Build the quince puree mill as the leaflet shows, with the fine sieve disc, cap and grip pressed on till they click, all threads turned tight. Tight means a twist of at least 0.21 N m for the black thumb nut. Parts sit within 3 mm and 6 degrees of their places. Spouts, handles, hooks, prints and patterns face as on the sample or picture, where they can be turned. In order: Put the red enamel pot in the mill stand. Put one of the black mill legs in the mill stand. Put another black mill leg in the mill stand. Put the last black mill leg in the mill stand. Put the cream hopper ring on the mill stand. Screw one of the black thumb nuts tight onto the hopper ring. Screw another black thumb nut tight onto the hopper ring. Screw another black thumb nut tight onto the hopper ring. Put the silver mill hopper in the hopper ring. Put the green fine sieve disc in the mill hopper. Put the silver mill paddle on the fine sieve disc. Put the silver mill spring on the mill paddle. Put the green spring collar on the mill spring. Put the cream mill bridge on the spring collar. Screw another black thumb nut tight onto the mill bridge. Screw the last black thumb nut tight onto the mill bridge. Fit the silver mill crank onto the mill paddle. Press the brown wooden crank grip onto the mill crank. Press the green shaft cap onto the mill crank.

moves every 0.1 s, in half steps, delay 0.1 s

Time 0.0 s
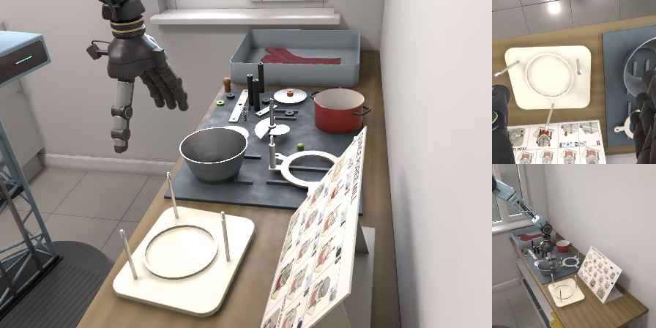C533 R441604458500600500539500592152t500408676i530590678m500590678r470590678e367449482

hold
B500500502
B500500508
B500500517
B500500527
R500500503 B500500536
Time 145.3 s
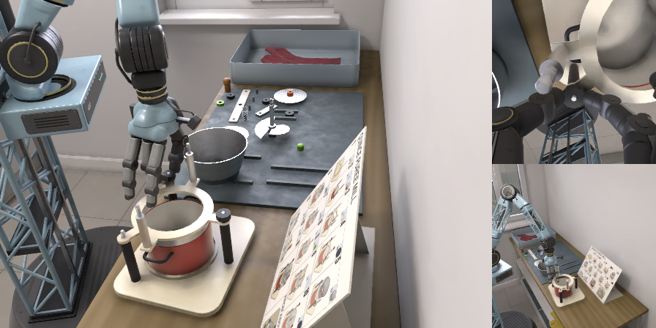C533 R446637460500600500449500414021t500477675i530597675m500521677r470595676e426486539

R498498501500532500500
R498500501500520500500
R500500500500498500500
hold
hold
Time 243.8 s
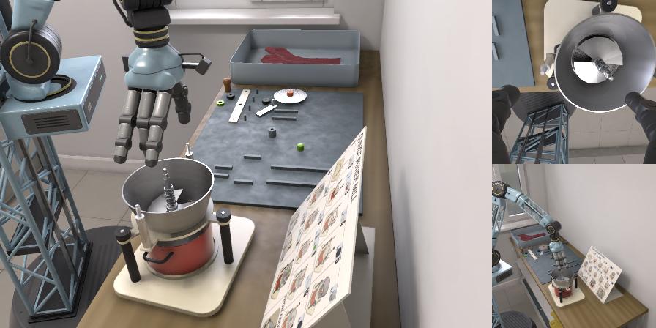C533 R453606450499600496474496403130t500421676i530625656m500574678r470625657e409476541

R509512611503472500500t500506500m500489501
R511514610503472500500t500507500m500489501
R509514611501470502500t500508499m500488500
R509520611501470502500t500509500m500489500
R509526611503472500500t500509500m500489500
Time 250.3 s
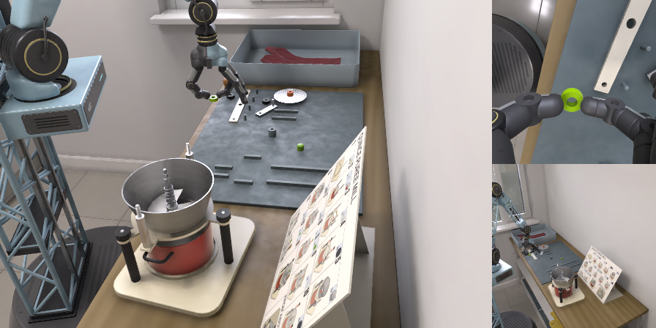C533 R463651579500600500600500509018t500476658i530599675m500517660r470595676e405482573

R492470414498462501500
R493470416498462501500
R493472416498462501500
R495472415499464498500
R495472415499464498500
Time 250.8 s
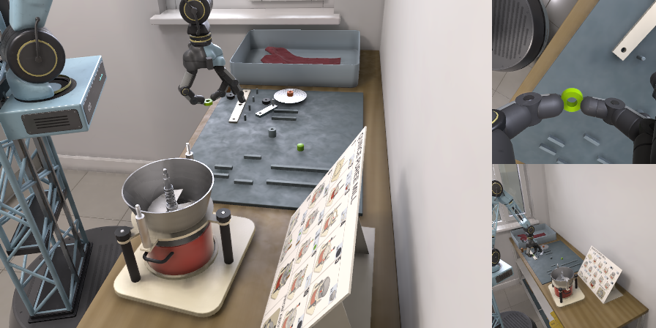C533 R461643557500600501590500543018t500476658i530599675m500517660r470594676e401475556

R492470414498462501500
R493470416498462501500
R493472416498462501500
R493472416498462501500
R495472415497462500500
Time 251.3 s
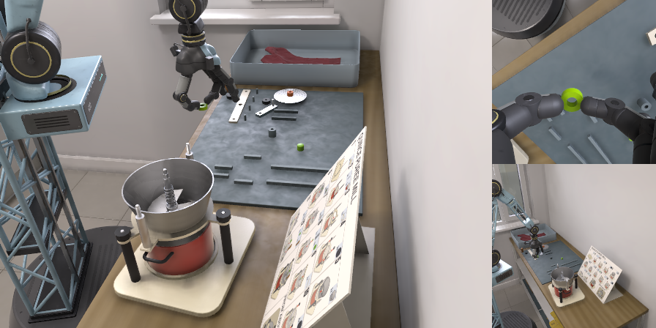C533 R459635535500600501571499570018t500476658i530599675m500517660r470594676e394471542

R495470415499462498500
R492470414500462500500
R493472413498462501500
R493472416498462501500
R493472416497464500500
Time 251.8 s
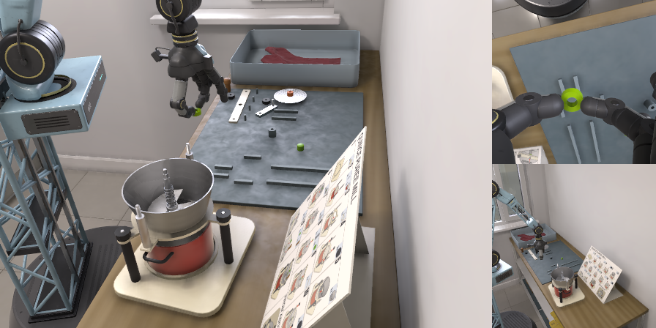C533 R458628512500600501542499591018t500476658i530599675m500517660r470594676e388469533

R493472416499464498500
R493472416500462500500
R493472416498462501500
R493470413497462500500
R493470416497462500500
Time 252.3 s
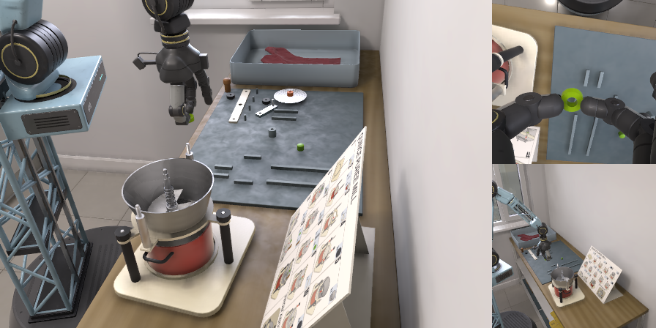C533 R456620490500600501510499600018t500476658i530599675m500517660r470594676e385468527

R493472416500462500500
R493474416500462500500
R495476415500462500500
R492480414497462500500e518506481
R495488415497462500500
